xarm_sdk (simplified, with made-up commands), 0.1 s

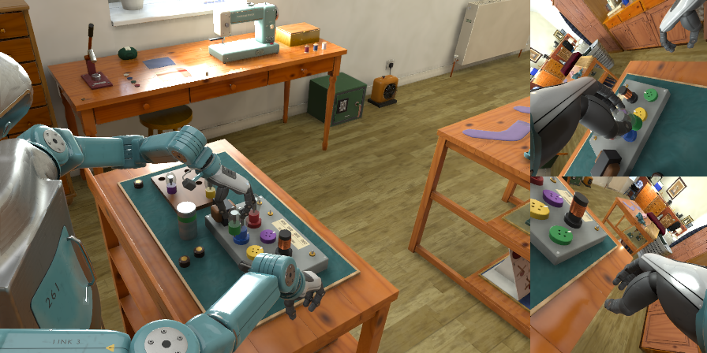R 581 60 104, 0 0 -100, 81 58 0, 32, tips 15 23 125, 21 70 126, 4 70 126. L 441 288 200, 0 0 -100, -100 -6 0, 25, tips 15 -26 124, 21 -66 125, 3 -66 125. Base. Camera 419 -603 915, 9 82 -56, 100 -9 3
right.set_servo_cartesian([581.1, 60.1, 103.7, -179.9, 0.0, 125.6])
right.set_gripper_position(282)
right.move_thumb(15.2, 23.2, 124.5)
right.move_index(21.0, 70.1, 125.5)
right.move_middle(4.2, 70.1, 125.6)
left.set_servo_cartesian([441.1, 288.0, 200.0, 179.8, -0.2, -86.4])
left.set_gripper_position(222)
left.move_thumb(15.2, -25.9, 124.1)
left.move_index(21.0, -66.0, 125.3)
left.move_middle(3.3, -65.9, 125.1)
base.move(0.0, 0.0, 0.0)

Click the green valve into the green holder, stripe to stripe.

right.set_servo_cartesian([580.8, 59.6, 103.9, -179.9, -0.1, 125.6])
right.set_gripper_position(288)
right.move_thumb(15.4, 23.2, 124.6)
right.move_index(21.0, 70.7, 125.2)
right.move_middle(4.2, 69.6, 125.2)
left.set_servo_cartesian([489.9, 254.6, 197.0, 179.8, -0.2, -73.0])
left.set_gripper_position(93)
left.move_thumb(17.1, -45.3, 118.3)
left.move_index(20.3, -53.0, 121.3)
left.move_middle(3.9, -58.4, 122.4)
